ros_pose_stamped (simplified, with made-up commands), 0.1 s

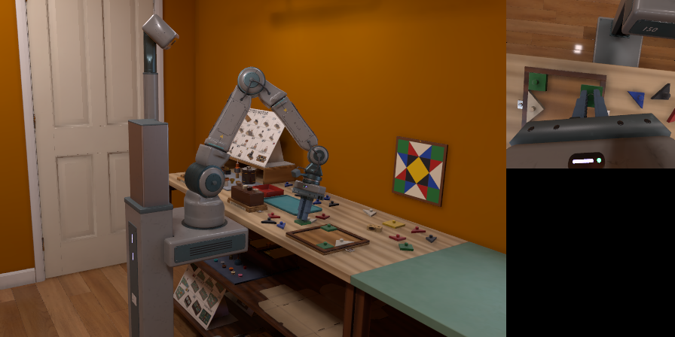R 349 -199 78, -29 -5 -95, -20 98 1, 12. Base. Camera -696 -1499 604, 53 82 -21, 85 -53 2
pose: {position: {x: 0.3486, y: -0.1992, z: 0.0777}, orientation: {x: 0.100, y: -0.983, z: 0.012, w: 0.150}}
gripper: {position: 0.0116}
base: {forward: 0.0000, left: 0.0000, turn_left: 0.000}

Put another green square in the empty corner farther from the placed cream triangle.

pose: {position: {x: 0.3387, y: -0.2032, z: 0.0577}, orientation: {x: 0.101, y: -0.983, z: 0.013, w: 0.152}}
gripper: {position: 0.0000}
base: {forward: 0.0002, left: 0.0000, turn_left: 0.000}
